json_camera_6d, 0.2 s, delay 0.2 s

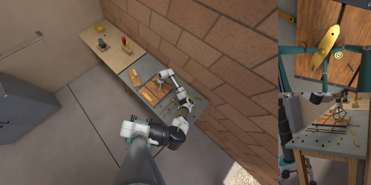R 261 -87 1230, 5 34 94, -90 43 -11, 40, tips 0 -30 168, 21 13 167, -20 14 167. Base. Camera 1124, 0 -36 -93
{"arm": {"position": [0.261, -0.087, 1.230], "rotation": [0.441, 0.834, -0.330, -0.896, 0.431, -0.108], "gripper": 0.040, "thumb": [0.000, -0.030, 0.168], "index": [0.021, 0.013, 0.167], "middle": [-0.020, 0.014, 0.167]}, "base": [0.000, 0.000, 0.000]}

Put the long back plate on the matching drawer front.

{"arm": {"position": [0.261, -0.091, 1.221], "rotation": [0.439, 0.836, -0.328, -0.897, 0.429, -0.107], "gripper": 0.025, "thumb": [0.000, -0.018, 0.163], "index": [0.018, 0.006, 0.165], "middle": [-0.019, 0.007, 0.164]}, "base": [0.000, 0.000, 0.000]}
